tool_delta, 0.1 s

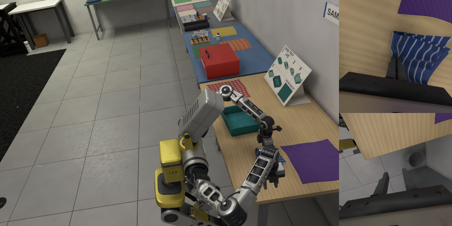R 303 1043 769, 9 100 0, 100 -9 3, 36. L 387 1192 1130, 0 100 0, 8 0 -100, 3. Base. Camera 2006, -9 59 80, 99 15 0

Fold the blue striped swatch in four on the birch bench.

R500500500 L500503503500500500497 B500500500
